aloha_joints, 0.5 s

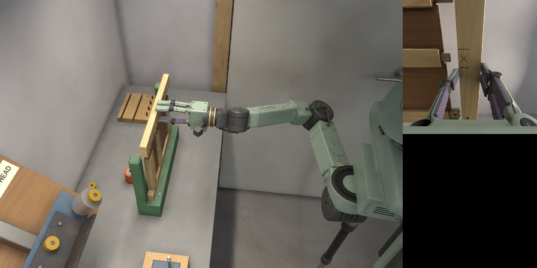R joints 81 94 -68 121 -145 39 -26, 833 -114 319, 99 11 0, 0 0 100, 44. Torso joints 612. Base. Camera 534 673 1059, 15 -69 -71, -97 -22 1
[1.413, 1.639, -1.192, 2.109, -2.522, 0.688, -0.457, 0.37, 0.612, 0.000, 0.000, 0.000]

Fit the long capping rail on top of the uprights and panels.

[1.407, 1.627, -1.226, 2.107, -2.515, 0.693, -0.467, 0.25, 0.612, 0.000, 0.000, 0.000]
